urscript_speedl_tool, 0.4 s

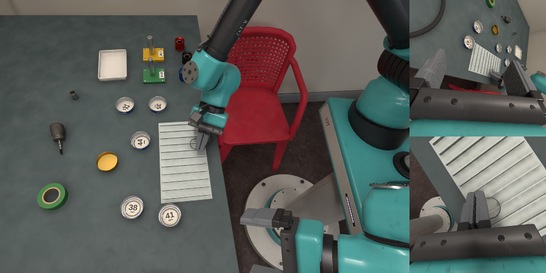R 40 604 318, -21 74 -64, -95 1 31, 2. L 117 430 42, -83 51 21, -18 -60 78, 94. Camera 631, 7 87 49, 100 -8 0

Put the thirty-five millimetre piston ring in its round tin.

speedl(in_tool([0.020, 0.052, -0.061, -0.03, 0.07, 0.28]), a=5) # right
rq_move(241) # right
speedl(in_tool([0.000, 0.000, 0.000, 0.00, 0.00, 0.00]), a=5) # left
rq_move(0) # left
